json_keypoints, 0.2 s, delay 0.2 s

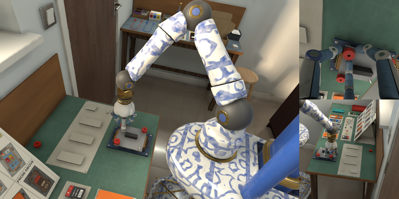R 449 -9 47, 0 0 -100, -100 9 0, 34, tips 0 -25 147, 21 13 147, -21 12 147. Base. Camera 213 526 737, 18 -72 -66, -93 -35 13
{"arm": {"points": [449.8, -9.8, 167.1, 476.3, -11.8, 47.0, 422.5, -7.0, 47.2], "thumb": [0.0, -25.4, 147.0], "index": [21.4, 12.9, 147.1], "middle": [-21.3, 12.2, 146.8]}, "base": [0.0, 0.0, 0.000]}

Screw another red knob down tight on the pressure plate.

{"arm": {"points": [449.7, -10.3, 167.3, 470.0, -11.9, 47.2, 428.7, -7.8, 47.3], "thumb": [0.0, -19.4, 147.0], "index": [16.4, 8.9, 147.1], "middle": [-16.3, 9.2, 146.8]}, "base": [-0.1, -0.1, 0.000]}
